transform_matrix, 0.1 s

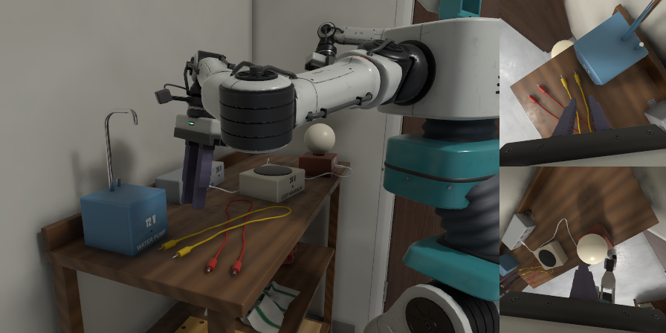R 531 -30 231, -29 29 -91, -16 -96 -25, 0. L 236 523 80, -3 17 -98, 97 23 1, 30. Base. Camera -415 737 314, 86 -45 -24, -47 -88 0
right matrix: 0.944 -0.159 -0.288 0.531 -0.074 -0.956 0.285 -0.030 -0.320 -0.248 -0.914 0.231; gripper: 0.000
left matrix: -0.224 0.974 -0.034 0.236 0.958 0.227 0.173 0.523 0.176 0.006 -0.984 0.080; gripper: 0.030
base: 0.000 0.000 0.000

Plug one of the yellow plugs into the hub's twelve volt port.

right matrix: 0.945 -0.159 -0.287 0.531 -0.074 -0.956 0.285 -0.030 -0.320 -0.248 -0.915 0.232
left matrix: -0.379 0.923 -0.066 0.204 0.910 0.385 0.157 0.540 0.170 0.000 -0.985 0.078
